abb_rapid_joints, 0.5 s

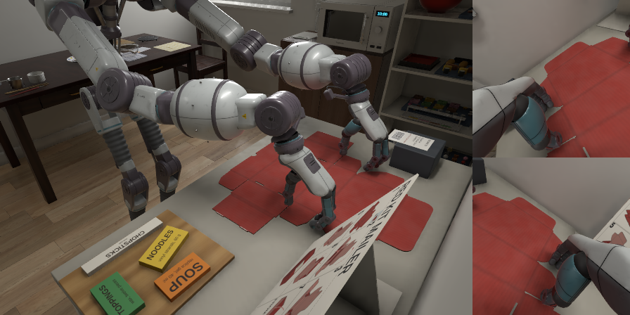R joints 75 7 -29 46 20 -72 16, 965 -122 32, -18 -1 -98, 98 0 -18, 61, tips 21 18 153, 30 99 154, 6 99 154. L joints 74 10 -29 48 23 -73 14, 963 171 34, -18 0 -98, -98 0 18, 61, tips 21 -17 153, 30 -99 154, 6 -99 154. Torso joints 516. Base. Camera 1247 -659 565, -57 61 -54, 74 67 -2
T_ROB_R: MoveAbsJ [74.9,6.6,-29.4,46.5,20.5,-72.2,16.4], vmax, fine, tool0;
T_ROB_R: g_MoveTo 60.7;
T_ROB_R: Set_thumb [21.0,17.5,153.1];
T_ROB_R: Set_index [29.7,98.6,154.5];
T_ROB_R: Set_middle [6.0,98.7,154.2];
T_ROB_L: MoveAbsJ [74.4,10.1,-28.6,47.9,23.0,-72.7,13.8], vmax, fine, tool0;
T_ROB_L: g_MoveTo 61.0;
T_ROB_L: Set_thumb [21.2,-17.2,153.0];
T_ROB_L: Set_index [29.7,-98.6,154.5];
T_ROB_L: Set_middle [6.0,-98.5,154.2];
Set_torso [515.7];
Set_base [0.0,0.0,0.0];

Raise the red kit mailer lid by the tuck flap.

T_ROB_R: MoveAbsJ [74.9,6.6,-29.4,46.4,20.5,-72.2,16.3], vmax, fine, tool0;
T_ROB_R: g_MoveTo 61.0;
T_ROB_R: Set_thumb [20.7,17.2,153.1];
T_ROB_R: Set_index [29.7,99.2,154.9];
T_ROB_R: Set_middle [5.9,98.7,154.0];
T_ROB_L: MoveAbsJ [74.0,10.2,-28.6,48.2,22.8,-72.3,14.0], vmax, fine, tool0;
T_ROB_L: g_MoveTo 61.5;
T_ROB_L: Set_thumb [20.8,-17.6,153.2];
T_ROB_L: Set_index [29.7,-99.2,154.9];
T_ROB_L: Set_middle [6.0,-98.5,154.0];
Set_base [0.0,-0.1,0.0];
